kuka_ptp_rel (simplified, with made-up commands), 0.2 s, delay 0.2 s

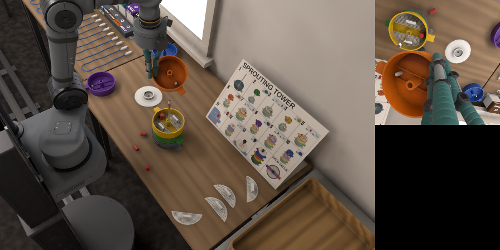R joints -56 68 2 96 -32 99 78, 420 61 302, -1 -3 -100, -86 50 0, 8. Torso joints 712. Base. Camera -21 -618 1092, 41 44 -80, 79 -61 8

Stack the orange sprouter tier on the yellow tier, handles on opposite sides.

PTP_REL {A1 -4.59, A2 1.16, A3 4.97, A4 -1.95, A5 -7.77, A6 2.16, A7 3.58}
GRIP(0.4)
